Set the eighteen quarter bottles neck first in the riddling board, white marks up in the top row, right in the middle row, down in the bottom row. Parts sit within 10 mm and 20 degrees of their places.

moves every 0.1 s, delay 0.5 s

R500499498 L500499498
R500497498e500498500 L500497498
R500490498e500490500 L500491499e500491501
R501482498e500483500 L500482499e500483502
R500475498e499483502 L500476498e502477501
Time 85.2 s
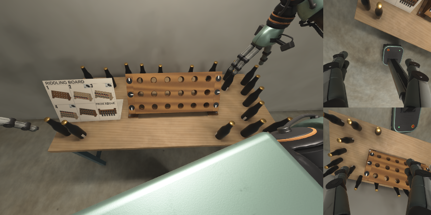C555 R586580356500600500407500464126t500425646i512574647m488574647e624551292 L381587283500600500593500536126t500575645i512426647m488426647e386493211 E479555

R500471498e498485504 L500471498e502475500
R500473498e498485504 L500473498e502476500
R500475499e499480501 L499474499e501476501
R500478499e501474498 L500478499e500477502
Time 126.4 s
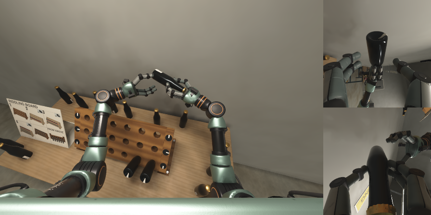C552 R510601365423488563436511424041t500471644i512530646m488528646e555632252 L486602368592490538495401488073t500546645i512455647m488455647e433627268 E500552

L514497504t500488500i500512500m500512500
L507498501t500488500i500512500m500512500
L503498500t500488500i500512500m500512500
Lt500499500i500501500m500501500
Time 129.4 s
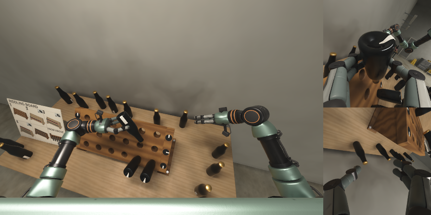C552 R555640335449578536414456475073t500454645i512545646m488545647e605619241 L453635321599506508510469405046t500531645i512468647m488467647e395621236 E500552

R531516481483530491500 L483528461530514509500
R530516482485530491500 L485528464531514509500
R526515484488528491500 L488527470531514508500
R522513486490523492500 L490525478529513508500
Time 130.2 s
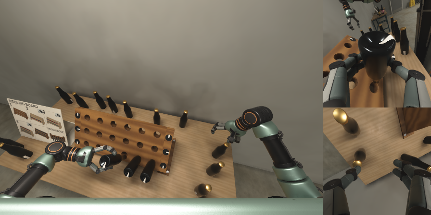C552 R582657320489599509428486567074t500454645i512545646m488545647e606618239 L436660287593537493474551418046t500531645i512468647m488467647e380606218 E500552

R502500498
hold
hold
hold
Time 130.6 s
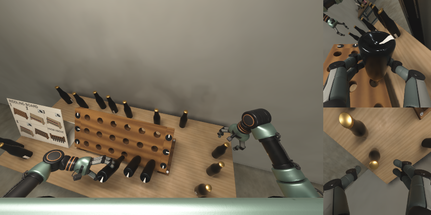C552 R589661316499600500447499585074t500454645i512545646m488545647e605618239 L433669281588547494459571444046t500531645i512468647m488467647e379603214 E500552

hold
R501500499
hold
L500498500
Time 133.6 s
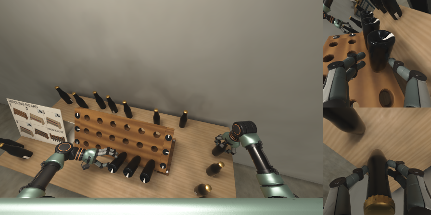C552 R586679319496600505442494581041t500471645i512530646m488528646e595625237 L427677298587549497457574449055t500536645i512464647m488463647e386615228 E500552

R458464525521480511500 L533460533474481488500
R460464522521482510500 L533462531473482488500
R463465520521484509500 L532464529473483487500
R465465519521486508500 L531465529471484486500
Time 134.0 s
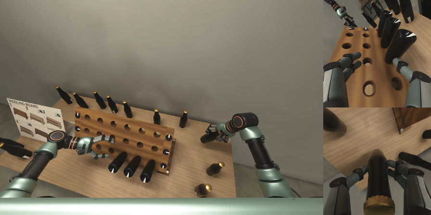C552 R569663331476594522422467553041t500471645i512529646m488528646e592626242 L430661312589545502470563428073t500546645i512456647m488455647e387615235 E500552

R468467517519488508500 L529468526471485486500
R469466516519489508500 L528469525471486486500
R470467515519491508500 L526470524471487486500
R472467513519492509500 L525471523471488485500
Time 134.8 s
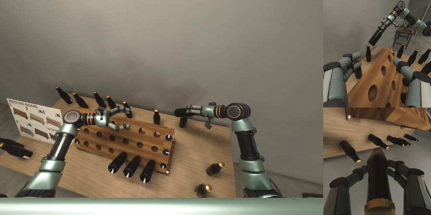C552 R536635351439561550424436485041t500471645i512529646m488528646e578630249 L456631339596520521523488404073t500546645i512455647m488455647e402624248 E500552

R477466510517497509500 L522470520471491482500
R477466509516498510500 L522470520471492481500
R479467508515499510500 L521471519472493480500
R481469507514500510500 L518473517474494482500
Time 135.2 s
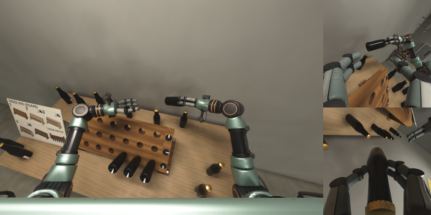C552 R524621357428539557435435462041t500471645i512529646m488528646e570631252 L467619350595509530530443423073t500546645i512455647m488455647e412627254 E500552

R485474505511500508500 L515477514478496484500
R488479503508500507500 L512481510483497487500
R492484502506501505500 L509486507488497490500
R496490500504501503500 L505492503494498495500
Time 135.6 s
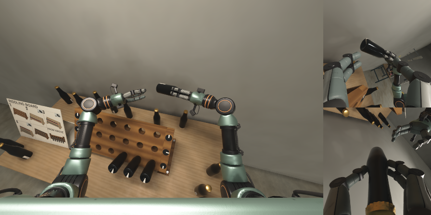C552 R514607362422515560445438444041t500471645i512529646m488528646e560632255 L476606359592499540517411458073t500546645i512455647m488455647e423629260 E500552

hold
R500498498501500501500 L500499498500500500500
L500499498
hold
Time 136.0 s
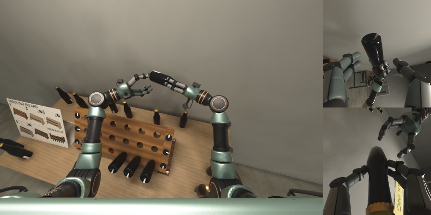C552 R508597364421498561451441436041t500471645i512529646m488528646e553631256 L482598365588492546497401487073t500546645i512455647m488455647e430629263 E500552

hold
hold
L500499498
hold
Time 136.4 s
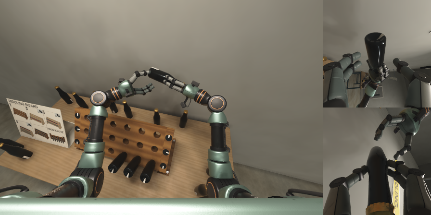C552 R507595365422495562452442435041t500471645i512529646m488528646e552631256 L483597366587491548495401491073t500546645i512455647m488455647e431629263 E500552

hold
R500498500506500499500 L510499503
R500497501511500497500 L520498508500501500500
R502498501512500496500 L527496512
R503499501512501497500 L527497513499500500500t500496500i500504500m500504500
R502499500508501498500 L521497510t500488500i500512500m500512500
L513497505500500500500t500488500
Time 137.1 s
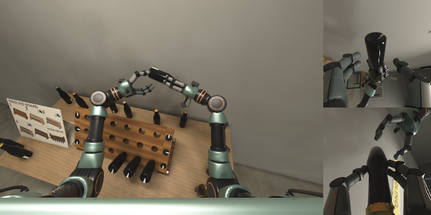C552 R507595365422494562451444433041t500471645i512529646m488528646e552631256 L484597367587491548495401491073t500546645i512455647m488455647e433629264 E500552

L506498502t500488500i500512500m500512500
R499498498 L503499500t500488500i500512500m500513500
Lt500499500i500505500m500501500
Lt500487497i500508498m500509498
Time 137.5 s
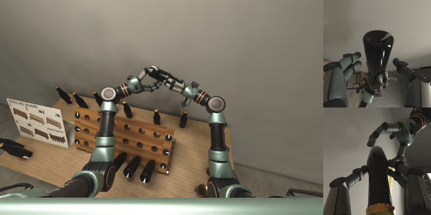C552 R508595366422489561448457426041t500471645i512529646m488528646e552631256 L494596372588491547494401492066t500542646i512459647m488459647e442626269 E500552

Lt500474491i500517495m500519494
Rt500524492i500479494m500481494 Lt500465486i500524492m500526492
R500498497t500508498i500493498m500493498 Lm500526492
R503498495t500499500i500501500m500501500 L499498499t500466487i500526492m500528492
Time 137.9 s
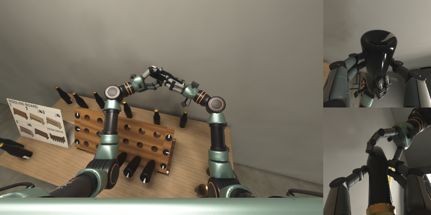C552 R508595366422489561448458426041t500471645i512529646m488528646e553631256 L496596373588491547494401491050t500535646i512469647m488467648e444626270 E500552

R511498490t500498500i500502500m500502500 L495498502m500528491
R520499484500499500500t500498500i500504500m500504500 L489498507
R529503477499499499500t500496500i500505500m500507500 L480498509502501501500
R534505475498499498500t500487500i500513500m500514500 L472502507505502502500
R527515484494499494500t500487500i500512500m500514500 L464512491513504506500
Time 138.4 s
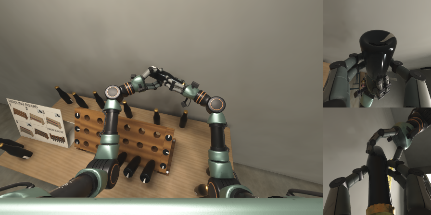C552 R508595366422489561448458426042t500469645i512529646m488528646e554631255 L496596373588491547494401492047t500532645i512469647m488468647e444626270 E500552

R516524498490500489500 L460522473521507510500
R507530507488500487500 L459528461526508512500
R503531512487501487500i500502500 L460527458527508511500
R503531514486502488500 L463526456527508511500
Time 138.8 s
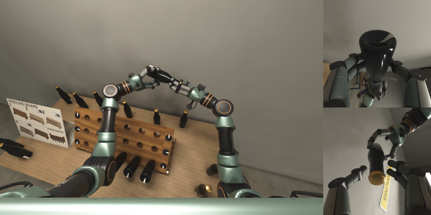C552 R518596359421490561448457426049t500466645i512533646m488532646e570632248 L490597377589491546495401490047t500532645i512469647m488467647e436624274 E500552

R505530514486503488500 L465526455527508511500
R506530514485504488500 L466526454528509510500
R506530514484505489500 L466526453528509510500
R506530513484506489500 L465525453528509510500
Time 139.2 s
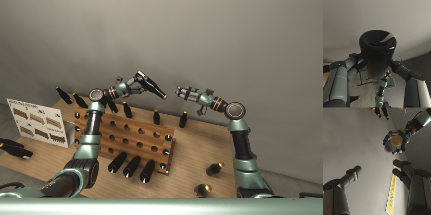C552 R524607359421511560442455432072t500455645i512544646m488544646e576630251 L474607365594492534507409460047t500532645i512469647m488467647e419626265 E500552

R505529512484507489500 L466525454528508509500
R506529511483508489500 L465526453529509509500
R507528510483509489500 L466526454530510509500
R508527509483510489500 L467525455530510510500
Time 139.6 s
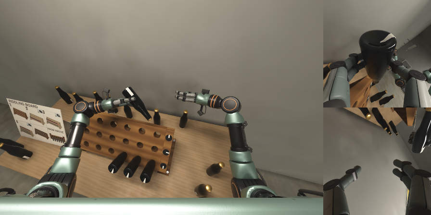C552 R526621365428537558431453445073t500455645i512545646m488544646e571629258 L458618347598496521513433427047t500532645i512469647m488468647e404624253 E500552

R508526508483511489500 L468525456530510510500
R508525506483512489500 L468526456531511510500
R508523504484512488500 L469526458531512510500
R508521502486512487500 L471527461530512510500
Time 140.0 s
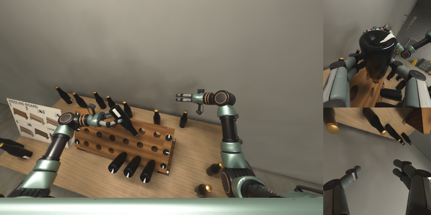C552 R529635371441561553419453464073t500455645i512545646m488544646e564628266 L444630328599504509510471405047t500532645i512469647m488468647e391618242 E500552

R509520501486512487500 L473529463530513510500
R509519500487512486500 L475533464530513510500
R509518499488512485500 L477534467530513510500
R508515497490510486500 L481533473527511510500
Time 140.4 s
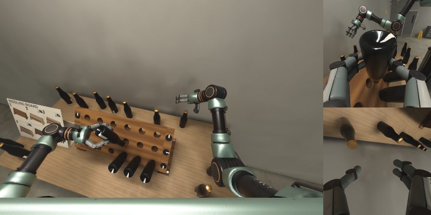C552 R533647374460581543409461489073t500455645i512545646m488544646e556624274 L429642309599517499496516401047t500532645i512469647m488468647e380609232 E500552

R507511497492508488500 L485530478524510510500
R506507497495506491500 L489523485519508508500
R504505497497504493500 L493515490514506506500
R503502498499502496500 L497507494507503503500
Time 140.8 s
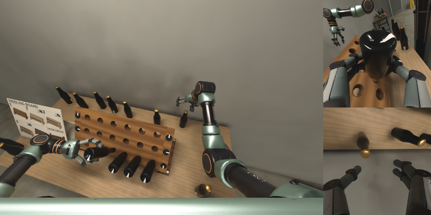C552 R537656375484594530403480512073t500455645i512545646m488544646e548619280 L418656294594533493475554419047t500532645i512469647m488468647e376603226 E500552

hold
hold
hold
hold
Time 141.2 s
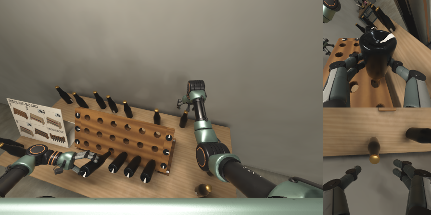C552 R540661374502598521403497524073t500455645i512545646m488544646e544617283 L411669286588546494458572444047t500532645i512469647m488468647e375601223 E500552

hold
L501496500
hold
hold
hold
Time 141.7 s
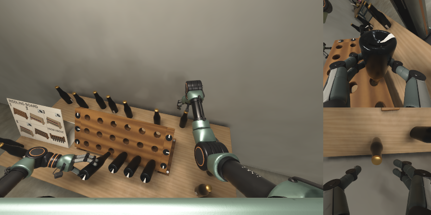C552 R540662374505598520403500525073t500455645i512545646m488544646e543616283 L411670286588548494456573448047t500532645i512469647m488468647e375601222 E500552

R501510499 L504500503502500500500
R502522499 L507503508503500500500
R502532498 L507508513
R502537499500500500500 L506512517
R501539499 L506516520
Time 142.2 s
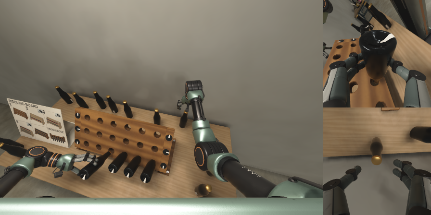C552 R540662374505598520403500525073t500455645i512545646m488544646e543616283 L411670286588548494456573448047t500532645i512469647m488468647e375600222 E500552

R501536499t500505500i500496500m500495500 L507518522
R501528499t500513500i500488500m500488500 L507516520
R501520498i500488500m500488500 L506513517
R501511498t500512500i500488500m500488500 L504508511
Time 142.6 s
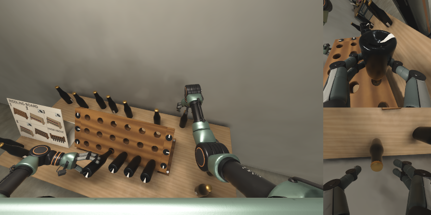C552 R540672374505598520403500525073t500455645i512545646m488544646e544617283 L413673290588548495456574449047t500532645i512469647m488468647e380608226 E500552

R501507498t500511500i500488500m500488500 L503504506
Rt500504500i500492500m500493500 L502500503
Rt500510498i500492499m500494499 Lt500474492i500521494m500522494
Rt500523492i500483495m500487496 L500497501t500491499i500507499m500508499
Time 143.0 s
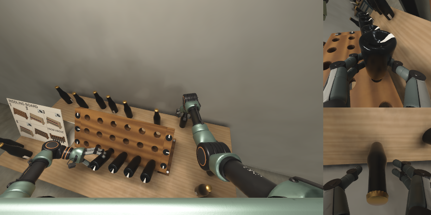C552 R540687374505598520403500525059t500462645i512538646m488538646e545616284 L415681299588548495457574449047t500532645i512469647m488468647e388616236 E500552

R501499499t500533487i500476492m500479493 L497496501t500501500i500499500m500499500
R500488499i500476492 L489491501t500501500i500498500m500498500
R499474500500499502500t500533487i500472491m500477493 L479485502t500502499i500496500m500496500
R492460504504496508500m500477492 L473475508500499501500t500501499i500496500m500495500
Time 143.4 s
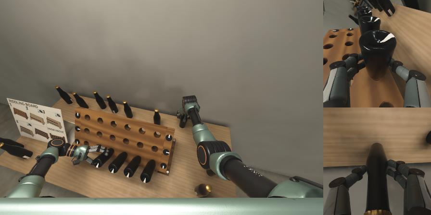C552 R540689374505598520403500525045t500468645i512531647m488528647e546616285 L416683302588548495456574449047t500532645i512469647m488468647e390618239 E500552

R485453507508492514500 L474467517498497501500t500511500i500488500m500488500
R482454508511489517500 L494461528494493498500t500510501m500490500
R482459508512487517500 L517458537489489495500
R483462506513486517500 L533458539485487492500t500502500
